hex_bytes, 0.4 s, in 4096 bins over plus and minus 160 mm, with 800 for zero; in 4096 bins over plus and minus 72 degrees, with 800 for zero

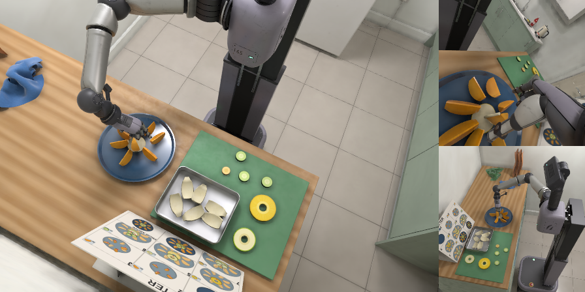R -190 916 463, 0 100 0, 98 0 -20, 58, tips 12 -9 104, 13 86 105, 5 36 62, -8 33 55. Base. Camera 1016, 9 90 42, 100 -10 0

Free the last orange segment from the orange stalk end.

7CF7FA7FE7FE8029807907FE8BD81280A753812800800800800800800800800800
